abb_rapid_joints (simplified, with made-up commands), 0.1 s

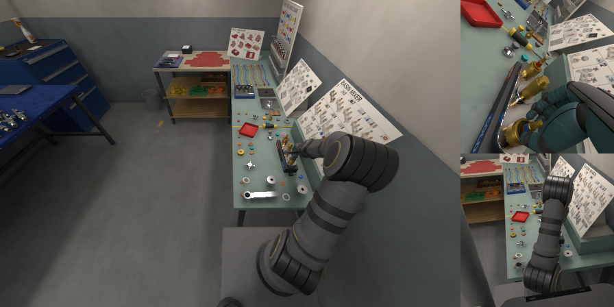R joints 33 26 10 113 18 4 -24, 514 -170 898, 3 1 -100, 95 -31 3, 15, tips 12 25 104, 20 53 105, 5 53 104. Torso joints 548. Base. Head 0 50. Camera 17 158 1516, 64 0 -77, 0 -100 0
MoveAbsJ [32.5,25.7,9.7,112.7,17.8,4.0,-24.3], v10, fine, tool0;
g_MoveTo 15.1;
Set_thumb [11.8,25.4,104.1];
Set_index [20.0,53.0,105.2];
Set_middle [5.0,53.1,104.5];
Set_torso [548.2];
Set_base [0.0,0.0,0.0];
Set_head [-0.1,50.0];

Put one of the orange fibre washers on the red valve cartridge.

MoveAbsJ [32.3,25.2,9.4,112.7,17.8,4.4,-24.2], v20, fine, tool0;
g_MoveTo 17.2;
Set_thumb [12.8,24.5,104.1];
Set_index [20.0,54.4,105.1];
Set_middle [5.0,53.7,104.5];
Set_base [0.1,0.0,0.0];
